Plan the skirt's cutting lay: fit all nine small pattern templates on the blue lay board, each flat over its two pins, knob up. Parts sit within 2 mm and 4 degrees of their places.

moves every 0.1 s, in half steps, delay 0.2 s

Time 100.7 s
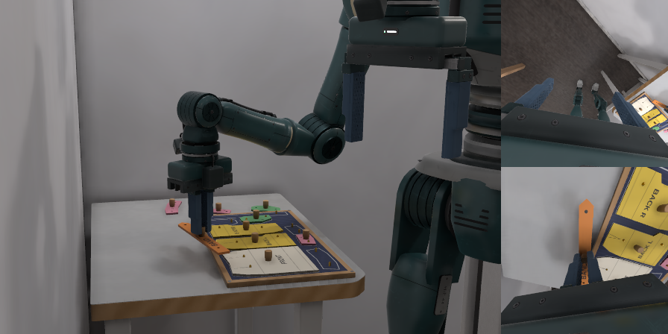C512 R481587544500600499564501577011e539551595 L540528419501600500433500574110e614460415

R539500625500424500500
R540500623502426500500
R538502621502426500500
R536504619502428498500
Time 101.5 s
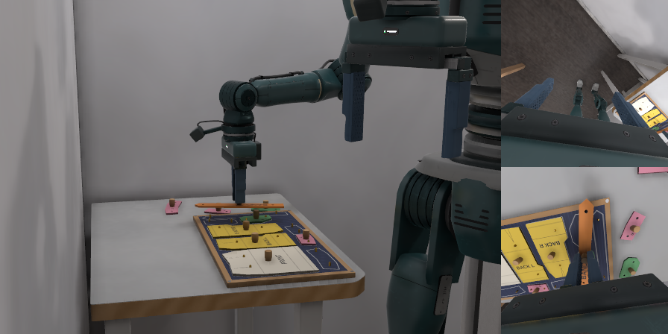C512 R496588593500600500469500595011e558525635 L541528419501600500433500574110e614460415

R503516509502494500500
R502512502
hold
R500502500
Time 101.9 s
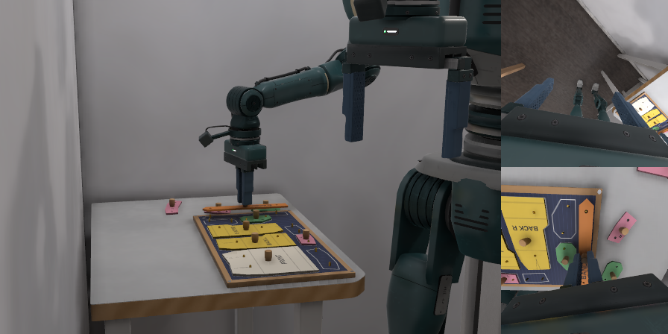C512 R498592601500600500454500589011e562521637 L541528419501600500433500574110e614460415

hold
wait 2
R500502500
R498504500
R498508500
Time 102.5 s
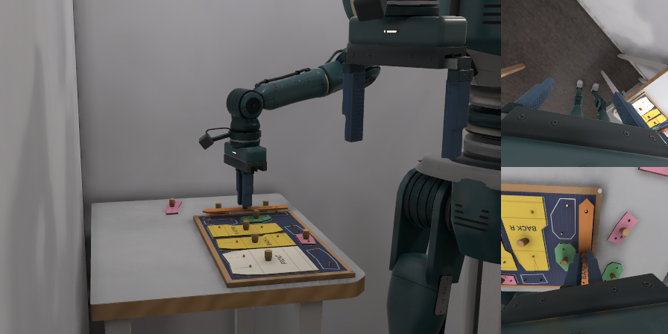C512 R498593601500600501454499589011e562521637 L541528419501600500433500574110e614460415

R500512498
R500512498
R500510500
R500506500
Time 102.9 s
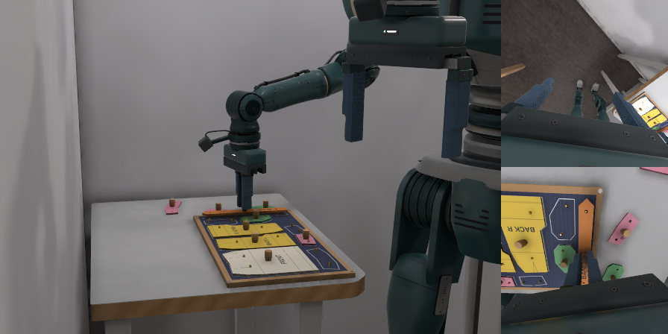C512 R498595601500600501454499589011e562522637 L541528419501600500433500574110e614460415

hold
hold
hold
R500502500500502500519
hold
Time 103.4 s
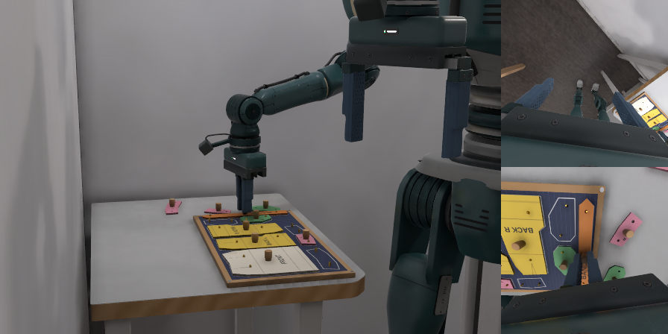C512 R498596601500600501454500589011e562522637 L541528419501600500433500574110e614460415

R500500502500500500500
hold
R500496500
R500490500
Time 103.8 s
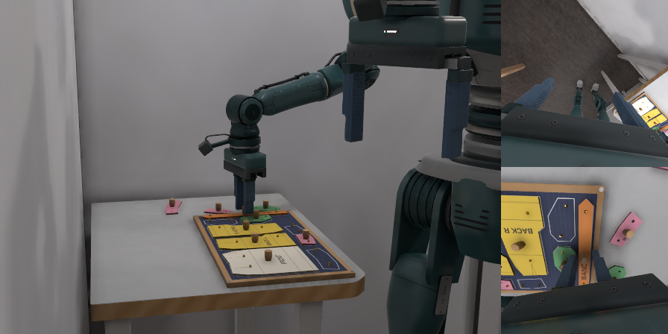C512 R498596601500600501454500589030e562523637 L541528419501600500433500574110e614460415

R498482502
R493474507
R479478521
R459490542
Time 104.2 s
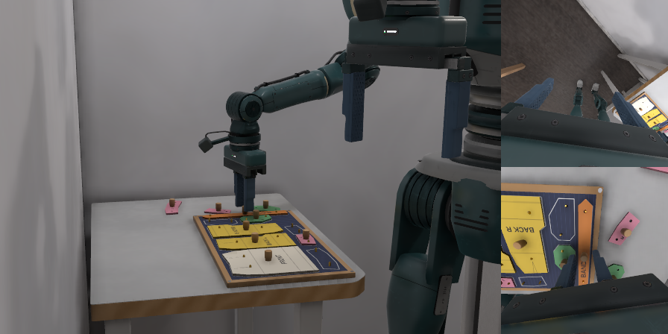C512 R498594601500600501454499589030e562522637 L541528419501600500433500574110e614460415

R445500556
R442506560
R452508549
R471508530
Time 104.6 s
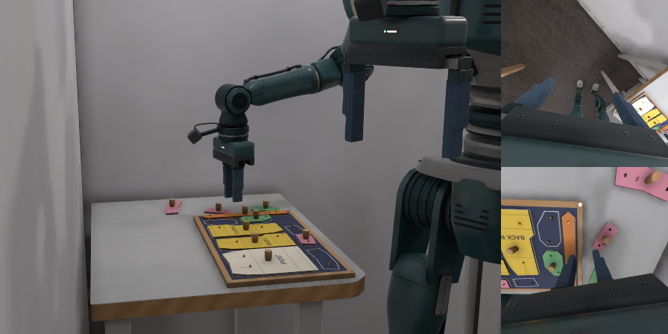C512 R489591610500600500454500589030e556520638 L541528419501600500433500574110e614460415

R486504512
R495502503
R500500502500500500500
hold
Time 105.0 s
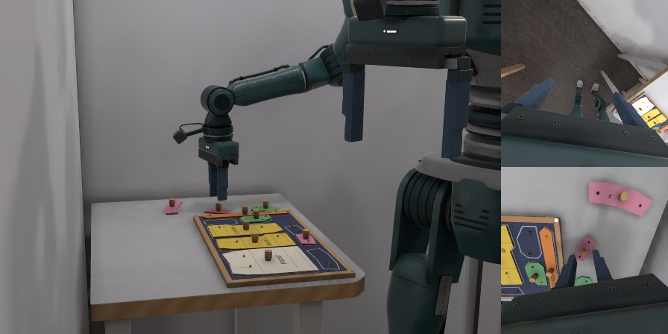C512 R483593616500600500454500589030e553520638 L541528419501600500433500574110e614460415

hold
hold
R500506498
R502514498
R502520498
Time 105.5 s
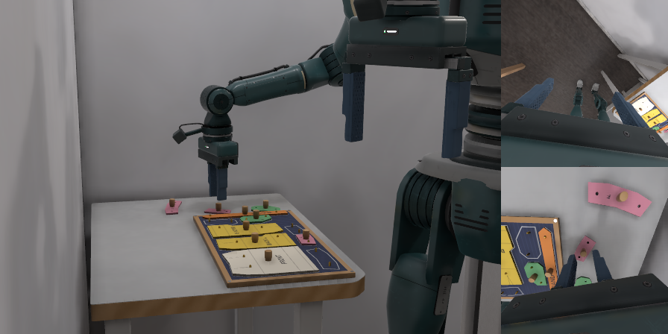C512 R483593616500600500454500589030e553520638 L541528419501600500433500574110e614460415

R500524498
R500520500
R500512500500500500470
R500506500
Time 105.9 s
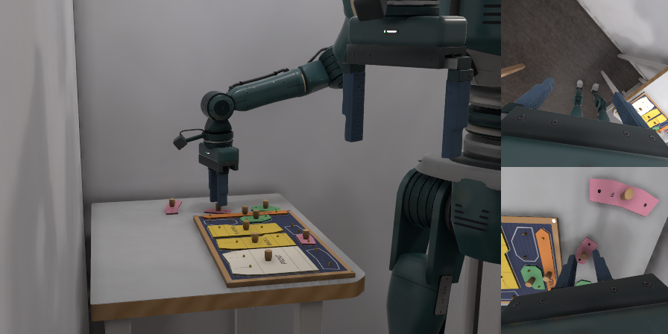C512 R483597616500600500454500589030e552521637 L541528419501600500433500574110e614460415

hold
R500500500
hold
hold
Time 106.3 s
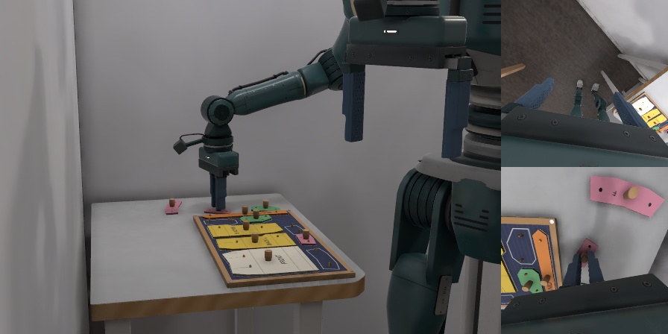C512 R483599616500600500454500589012e552522637 L541528419501600500433500574110e614460415

R500498500
R500492500
R500484500
R503470496500496500500
R507462491500488500500
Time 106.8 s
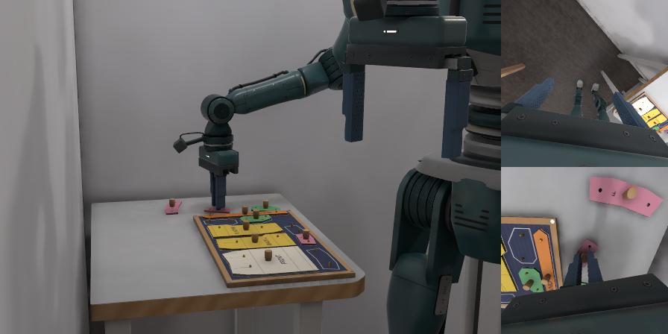C512 R483597616500600500454500589011e552521637 L541528419501600500433500574110e614460415

R519460481500470500500e519492507
R533466469498450500500e530504501
R547478457500432500500e539514494
R555490448500420500500e542518488
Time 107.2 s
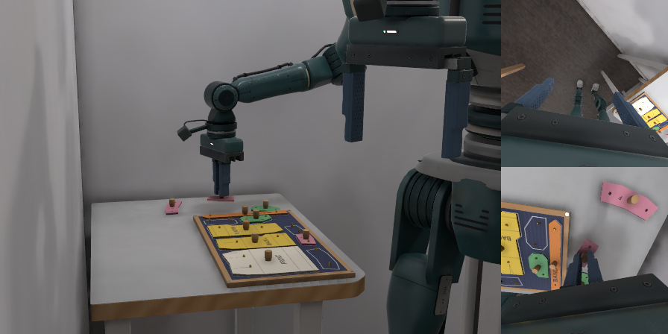C512 R486589613500600500441500580011e555519638 L541528419501600500433500574110e614460415

R557498444500416500500e538512492
R557500442500414500500e531504497
R559502442500412500500e529504494
R559502442500412498500e525500498
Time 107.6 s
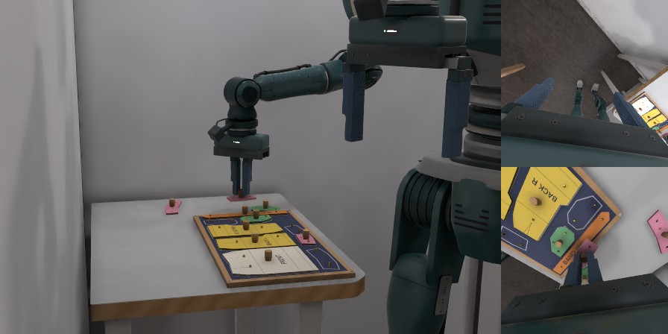C512 R499587600499600500403499526011e565522637 L541528419501600500433500574110e614460415

R557500442500412498500e519500497
R557500444500414500500e507488505
R557502444498414500500e487474518
R555504446498416500500e473472520
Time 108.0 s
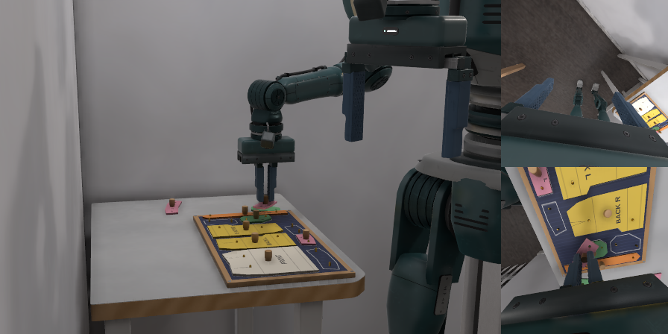C512 R510587589499600500405499469011e569522636 L541528419501600500433500574110e614460415

R548508453500428500500
R540512462500440500500
R526518476500462498500
R512520488498482500500
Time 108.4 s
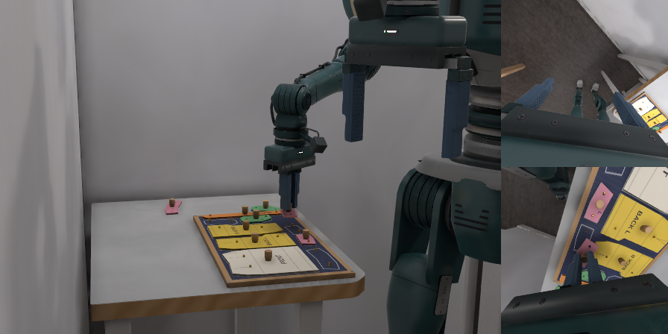C512 R522589578499600500438499422011e564517640 L541528419501600500433500574110e614460415

R503516494498494500500
R502510498
R500504500
hold
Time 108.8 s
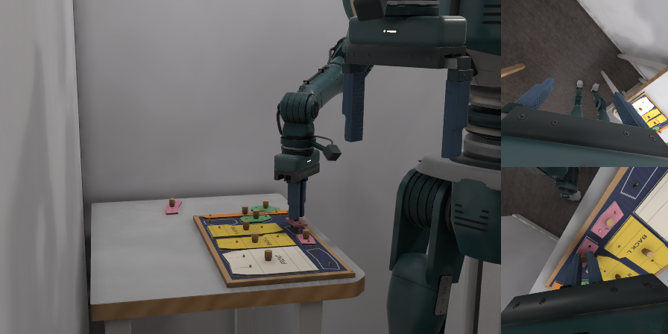C512 R524592576499600499449499414011e560517640 L541528419501600500433500574110e614460415

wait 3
R498502500
R498506500
R498510500
R500512502
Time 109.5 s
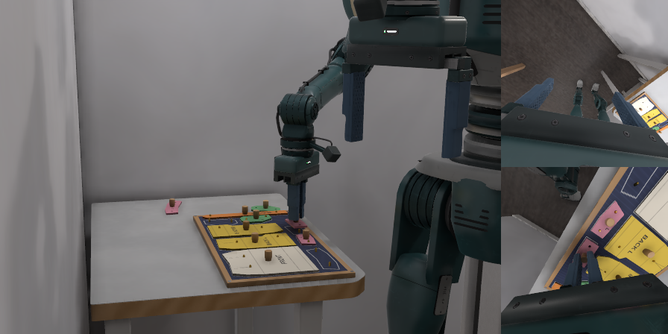C512 R524593576499600499449499414011e560517640 L541528419501600500433500574110e614460415

R500514500
R500512500
hold
R500502500
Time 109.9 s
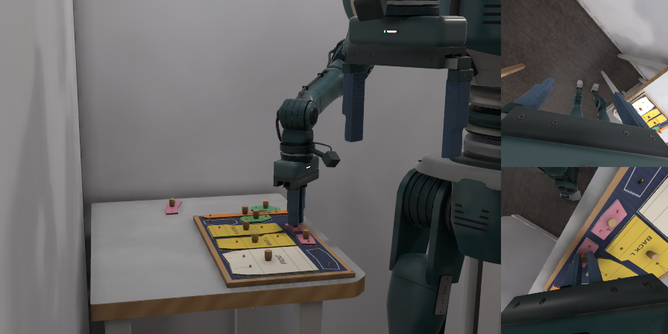C512 R524596576499600499449499414011e560518639 L541528419501600500433500574110e614460415

hold
hold
R500502500500500500518
hold
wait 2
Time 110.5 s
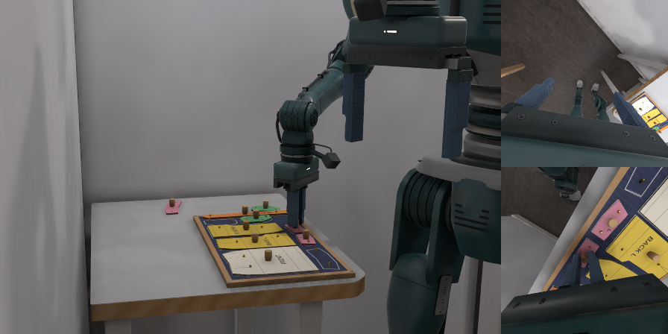C512 R524596576499600499449499414019e560519639 L541528419501600500433500574110e614460415

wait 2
R500496500
R500490500
R496482501
R487474506
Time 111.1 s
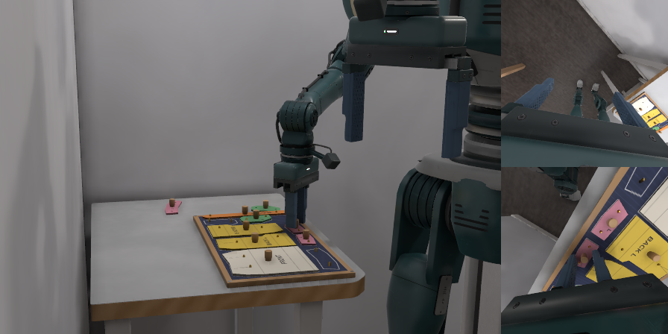C512 R524596576499600499449499414029e560519639 L541528419501600500433500574110e614460415

R468478521e491484509
R443488542e491484509
R425496565e514498500
R424498589e547520487
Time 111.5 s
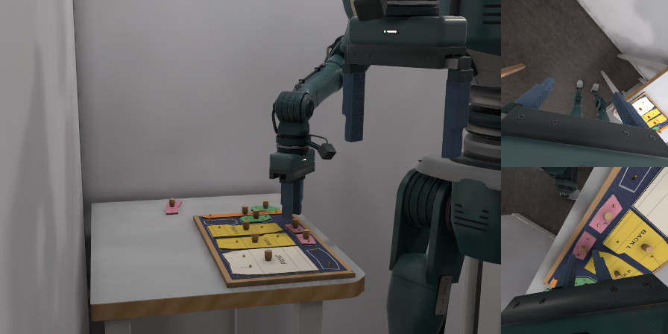C512 R521592578499600499449499414029e559516640 L541528419501600500433500574110e614460415

R445500609e570534476
R474504619e581538470
R502506620e584536464
R522508611e581532458
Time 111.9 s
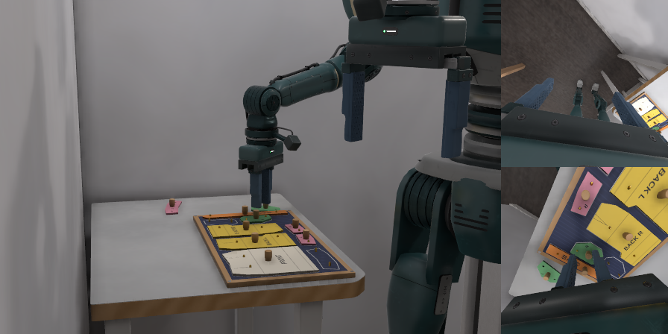C512 R506591596499600499449499414029e567519639 L540528419501600500433500574110e614460415

R528510583e561526461
R521510548504500501500e536518473
R511506522e518510487
hold
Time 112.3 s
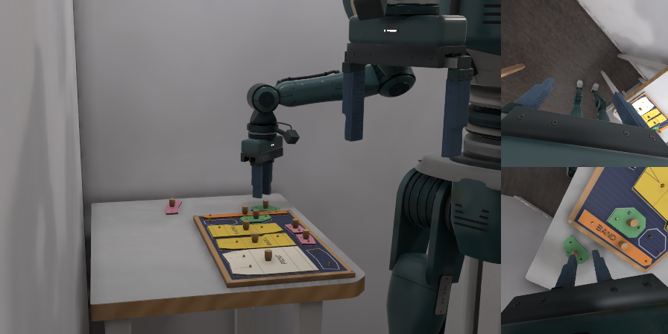C512 R508592618499600498449498414029e582525631 L541528419500600500433500574110e614460415

hold
hold
hold
hold
R502508500
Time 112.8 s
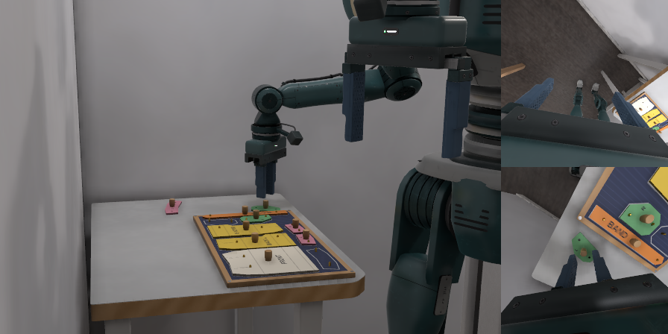C512 R510593621499600500449499414029e585526629 L541528419501600500433500574110e614460415

R504514501498500500500
R502520500
R500522498
R500520500
R500514500500500500470
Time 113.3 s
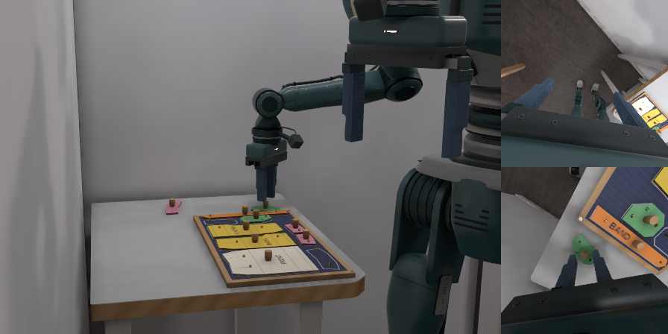C512 R510596621499600499449499414029e585527629 L541528419501600500433500574110e614460415

hold
hold
hold
hold
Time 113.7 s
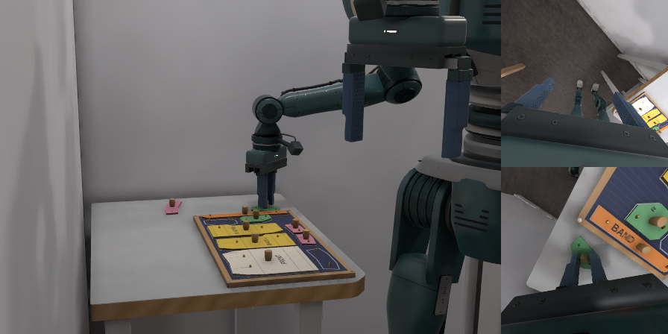C512 R510599621499600499449499414012e584528628 L541528419501600500433500574110e614460415

hold
hold
R500492500
R500482500
R498470498500504500500
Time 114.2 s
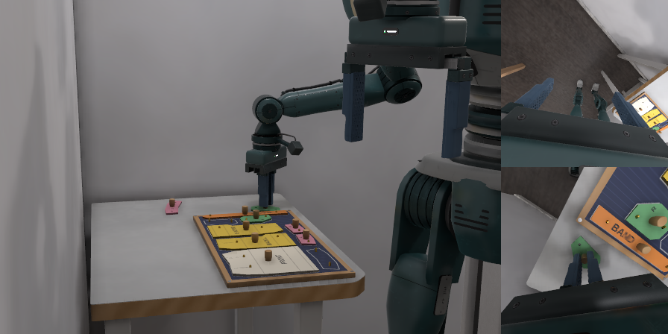C512 R510599621499600499449499414011e584528628 L541528419501600500433500574110e614460415

R497462495500512500500
R490460488500530500500e498514490
R485466479500550500500
R478478470500570500500
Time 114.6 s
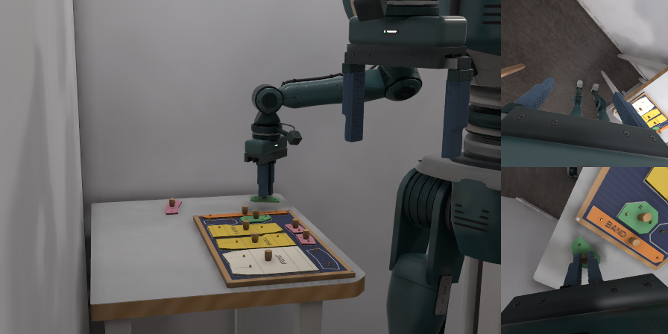C512 R509591620499600499440499420011e584528628 L541528419501600500433500574110e614460415

R475490466500584498500
R473498464498590498500e470560445
R473500464500590500500e471560437
R473502464500592500500e470556435
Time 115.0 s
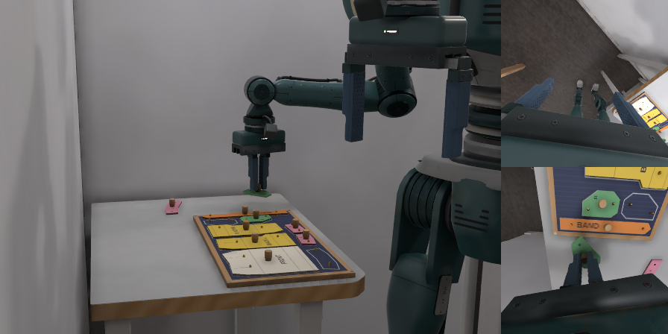C512 R505588614499600499409499459011e581535623 L541528419501600500433500574110e614460415

R473500464500590500500e466550434
R473500466500590500500e464546430
R473500464500592500500
R473500464500592498500
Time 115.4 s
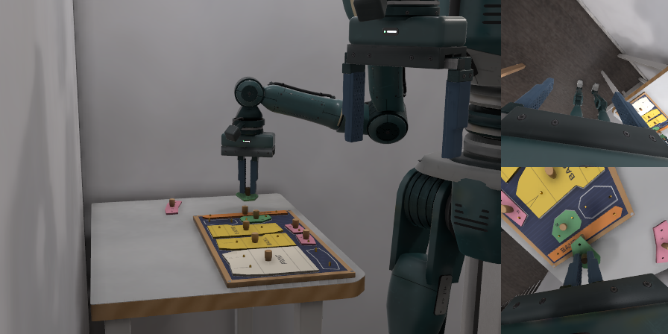C512 R499588606499600499403499525011e574547609 L541528419501600500433500574110e614460415

R473500464500590498500
R473500464500590500500
R475500466500590500500
R475502466502590500500e461514413
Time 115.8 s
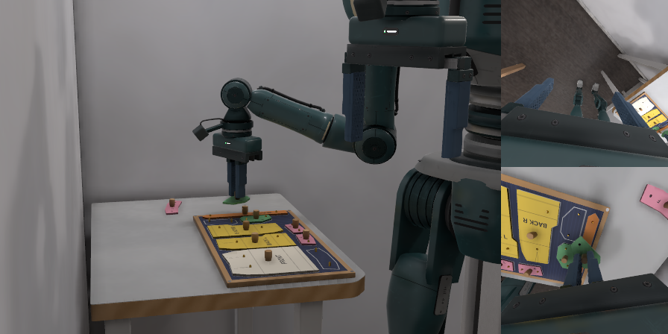C512 R493588597500600499448500585011e564556589 L541528419501600500433500574110e614460415

R475504466502588500500
R477508468500576500500
R482514475500562500500
R488518484500540500500
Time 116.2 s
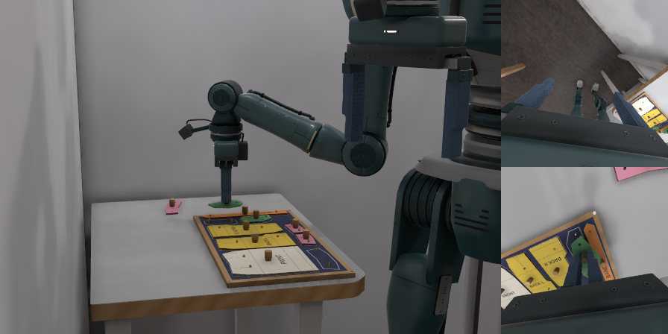C512 R487588590500600500509500600011e556558571 L541528419501600500433500574110e614460415

R495520493500520500500
R498516500
R500510500500502500500
R500506500
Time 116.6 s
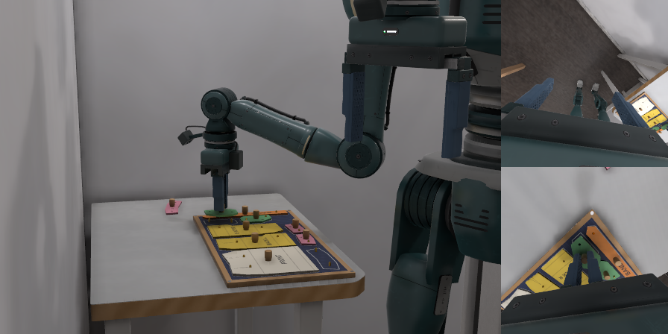C512 R486592588500600500528500596011e555558566 L541528419501600500433500574110e614460415

hold
hold
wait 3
R498504498
R498508498
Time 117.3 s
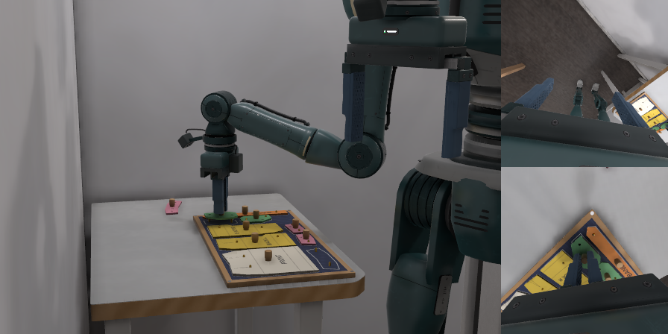C512 R486593588500600500528500596011e555558566 L541528419501600500433500574110e614460415

R500512500
R500512500
R500512500
hold
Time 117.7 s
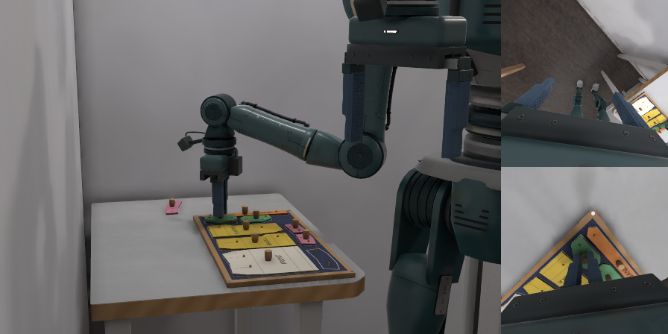C512 R486595588500600500528500596011e555558566 L541528419501600500433500574110e614460415

hold
hold
R500500500500500500518
hold
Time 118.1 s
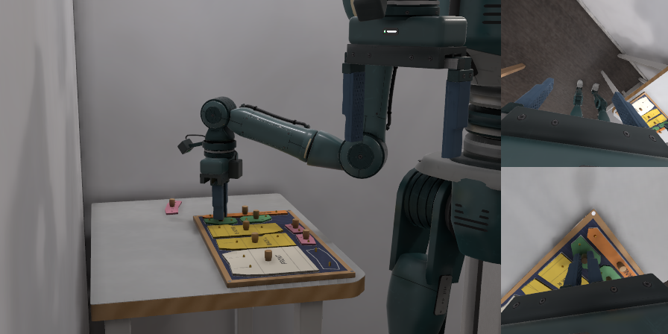C512 R485596588500600500528500596011e556558566 L541528419501600500433500574110e614460415

hold
hold
R500496500
R500490500
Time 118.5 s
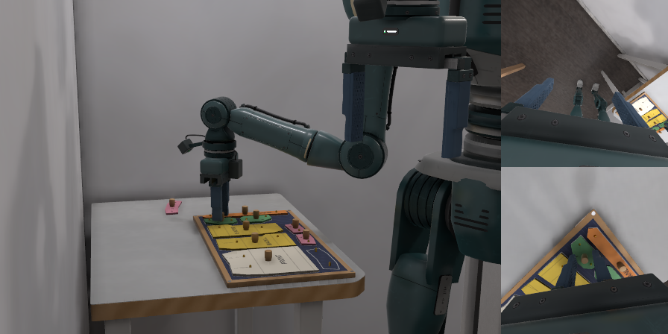C512 R486596588500600500528500596029e556558566 L541528419501600500433500574110e614460415

R497482504
R495474507500502500500
R483476522500504500500
R465486543500506500500
